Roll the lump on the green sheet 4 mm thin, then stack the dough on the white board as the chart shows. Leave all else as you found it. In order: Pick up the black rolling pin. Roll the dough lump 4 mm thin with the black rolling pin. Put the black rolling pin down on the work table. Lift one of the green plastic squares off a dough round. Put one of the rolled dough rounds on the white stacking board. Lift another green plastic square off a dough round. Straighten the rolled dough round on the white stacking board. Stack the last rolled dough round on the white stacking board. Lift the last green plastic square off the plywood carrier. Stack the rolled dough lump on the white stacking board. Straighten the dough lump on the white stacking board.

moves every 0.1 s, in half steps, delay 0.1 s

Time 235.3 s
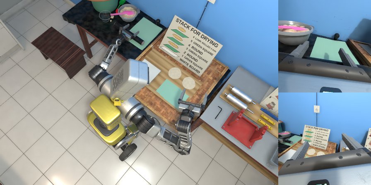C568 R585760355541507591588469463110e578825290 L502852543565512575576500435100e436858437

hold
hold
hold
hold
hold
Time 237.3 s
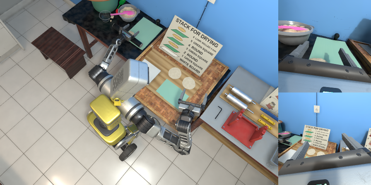C568 R585760355541507591588469463110e578825290 L502852543565512575576500435100e436858437

L496486492502506508500
L491470482501514520500e473490511
L487468477499526533500e454474529
L487474477500534543500
L486480478501538552500
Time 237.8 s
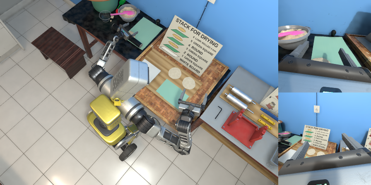C568 R585760355541507591588469463110e578825290 L500847539571525566565514425100e430855440

L484486477500540553497
L484486477500540550500
L486490478500540550496
L488498482500538553500
L487506487500538553494
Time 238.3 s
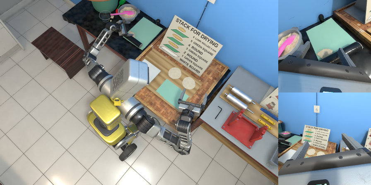C568 R585760355541507591588469463110e578825290 L496843533570560539519536409093e418837456

L488510489500540550500
L488512492500540550495e542458538
L488512492501538552500
L488514492500538553494
L484514492500538553500
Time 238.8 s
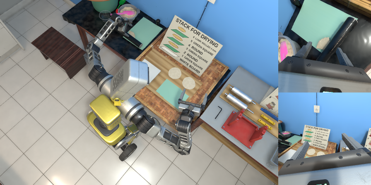C568 R585760355541507591588469463110e578825290 L493846530542589518467534412076e425823467

L484514492501538549500
L486512493502530540500
L491508496501520530500
L495504497499510516500
L498502499499504504500
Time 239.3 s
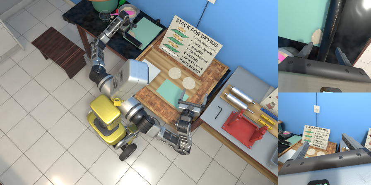C568 R585760355541507591588469463110e578825290 L489849528510599511434515426076e436816471

hold
hold
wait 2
L499522502
L499542502
L501548503
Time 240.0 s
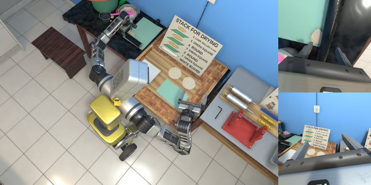C568 R585760355541507591588469463110e578825290 L489851528509599511434515427076e437816471

L502544504
L504538505
L502532504
L501520503
L502510501
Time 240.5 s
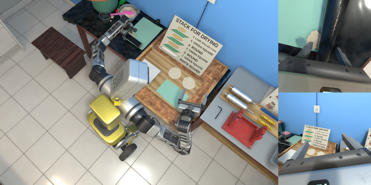C568 R585760355541507591588469463110e578825290 L490863529510599511434514427076e437820470

hold
L500500500
L500498500500500500460
L500500500500500500460
L500500500500500500460
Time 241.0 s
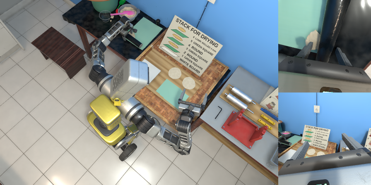C568 R585760355541507591588469463110e578825290 L490864529510599511434514427065e437820470

L500500500500500500490
L500500500500500500490
L500500500500500500490
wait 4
L502488504
L508478510
L520476523500498500500
L531482533500496500500
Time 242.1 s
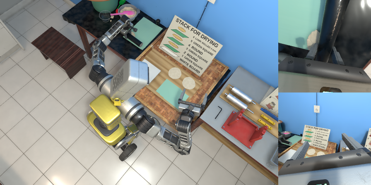C568 R585760355541507591588469463110e578825290 L490862531510599511434515427044e439819470

L535490538
L533496537502498501500
L524502528
L515506517
L506512509
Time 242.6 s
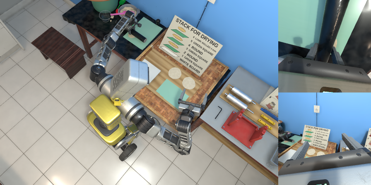C568 R585760355541507591588469463110e578825290 L499860539509599510435514425044e457810472

L503518502
L502522501
L500522500
L498506499
L497490498
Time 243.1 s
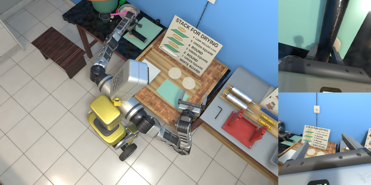C568 R585760355541507591588469463110e578825290 L500863541509599512435515425044e460809471

L498488499
L500490500
hold
hold
L494498494
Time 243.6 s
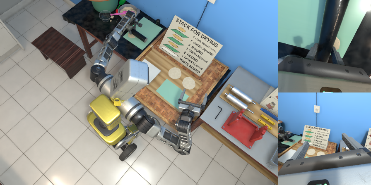C568 R585760355541507591588469463110e578825290 L499861541509599511435514425044e459809472

L492496487
L491498489
L493502493
L497508498
L500512500
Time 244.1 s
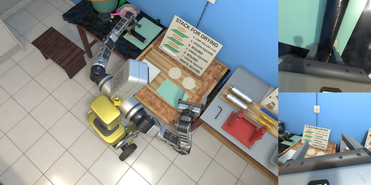C568 R585760355541507591588469463110e578825290 L498861538509599511435514425044e454812472

L501520498
L498524499
L498512499
L498500499
L498498499
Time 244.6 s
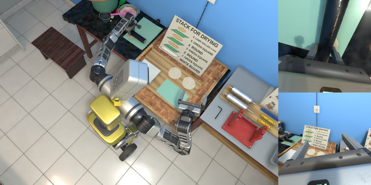C568 R585760355541507591588469463110e578825290 L498863539510599512435515425044e454813472

L498500499
hold
hold
L500502500500500500532
Le504506498
L500500500
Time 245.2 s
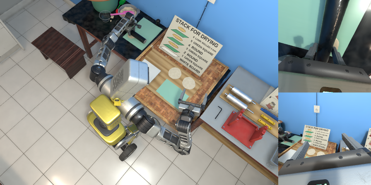C568 R585760355541507591588469463110e578825290 L498863538509599511435514425064e454813472

hold
L498492499501498498509
L498478499501496496500
L499462497499490487504
L504450498500482476500
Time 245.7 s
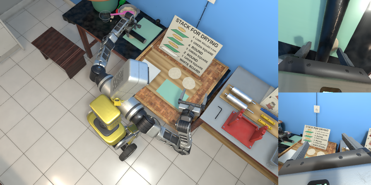C568 R585760355541507591588469463110e578825290 L497861538510599512437515424085e453814472

L506448499500474464503
L511452502500466454500
L511462505499462448504
L512472508500462447500e447542481
L512480511500462447504e455550474
